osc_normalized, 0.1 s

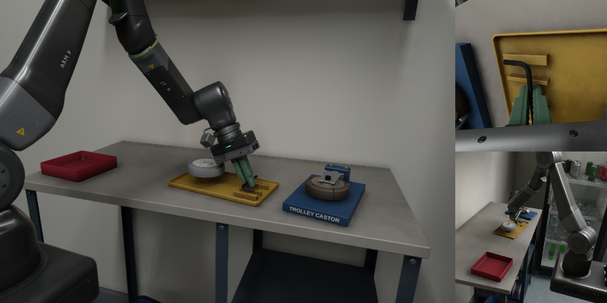R 504 -306 27, 3 -43 -90, 9 90 -42, 5. Base. Camera -221 -540 324, 89 36 -27, 38 -92 2

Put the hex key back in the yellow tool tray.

[0.000, 0.000, -0.002, 0.000, 0.000, 0.000, 0.73, 0.000, 0.000, 0.000]
